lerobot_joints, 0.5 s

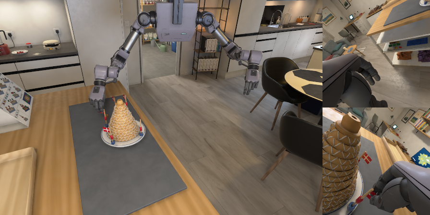R joints 10 35 93 26 -62 14, 541 -501 994, 6 -2 -100, 98 -19 6, 0, tips 15 42 124, 21 55 125, 5 52 125, -12 43 56, -28 40 51. L joints -1 47 115 53 -69 -7, 469 399 1035, 0 0 -100, -91 42 0, 42, tips 15 -19 124, 23 -76 125, 5 -75 125, -11 -40 66, -27 -38 59. Torso joints 663. Base. Camera 1496 -276 1583, -84 11 -53, 12 99 1
{"right_j1.pos": 9.5, "right_j2.pos": 35.2, "right_j3.pos": 92.7, "right_j4.pos": 25.9, "right_j5.pos": -62.0, "right_j6.pos": 13.8, "right_grip.pos": 0, "right_thumb_x.pos": 14.8, "right_thumb_y.pos": 42.5, "right_thumb_z.pos": 124.1, "right_index_x.pos": 21.2, "right_index_y.pos": 55.5, "right_index_z.pos": 125.2, "right_middle_x.pos": 5.0, "right_middle_y.pos": 52.0, "right_middle_z.pos": 125.2, "right_ring_x.pos": -11.8, "right_ring_y.pos": 42.6, "right_ring_z.pos": 55.6, "right_little_x.pos": -27.6, "right_little_y.pos": 39.5, "right_little_z.pos": 51.4, "left_j1.pos": -0.9, "left_j2.pos": 46.6, "left_j3.pos": 114.8, "left_j4.pos": 53.4, "left_j5.pos": -69.3, "left_j6.pos": -6.8, "left_grip.pos": 44, "left_thumb_x.pos": 14.9, "left_thumb_y.pos": -18.5, "left_thumb_z.pos": 124.2, "left_index_x.pos": 23.1, "left_index_y.pos": -75.7, "left_index_z.pos": 125.1, "left_middle_x.pos": 5.0, "left_middle_y.pos": -75.3, "left_middle_z.pos": 125.1, "left_ring_x.pos": -11.3, "left_ring_y.pos": -40.4, "left_ring_z.pos": 65.8, "left_little_x.pos": -27.1, "left_little_y.pos": -37.7, "left_little_z.pos": 59.1, "t1.pos": 663.2, "forward.pos": 0.0, "left.pos": 0.0, "turn_left.pos": 0.0}

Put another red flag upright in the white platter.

{"right_j1.pos": 9.4, "right_j2.pos": 34.1, "right_j3.pos": 91.0, "right_j4.pos": 25.2, "right_j5.pos": -60.4, "right_j6.pos": 13.0, "right_grip.pos": 0, "right_thumb_x.pos": 15.8, "right_thumb_y.pos": 53.9, "right_thumb_z.pos": 119.7, "right_index_x.pos": 21.2, "right_index_y.pos": 50.3, "right_index_z.pos": 123.5, "right_middle_x.pos": 5.0, "right_middle_y.pos": 46.3, "right_middle_z.pos": 122.4, "right_ring_x.pos": -11.6, "right_ring_y.pos": 42.7, "right_ring_z.pos": 55.6, "right_little_x.pos": -27.4, "right_little_y.pos": 39.6, "right_little_z.pos": 51.4, "left_j1.pos": -0.9, "left_j2.pos": 46.6, "left_j3.pos": 114.8, "left_j4.pos": 53.4, "left_j5.pos": -69.3, "left_j6.pos": -6.8, "left_grip.pos": 44, "left_thumb_x.pos": 15.0, "left_thumb_y.pos": -18.4, "left_thumb_z.pos": 124.2, "left_index_x.pos": 23.5, "left_index_y.pos": -75.7, "left_index_z.pos": 125.1, "left_middle_x.pos": 5.0, "left_middle_y.pos": -74.5, "left_middle_z.pos": 125.1, "left_ring_x.pos": -11.4, "left_ring_y.pos": -40.4, "left_ring_z.pos": 65.9, "left_little_x.pos": -27.3, "left_little_y.pos": -37.5, "left_little_z.pos": 58.4, "t1.pos": 663.2, "forward.pos": 0.0, "left.pos": -0.1, "turn_left.pos": 0.0}
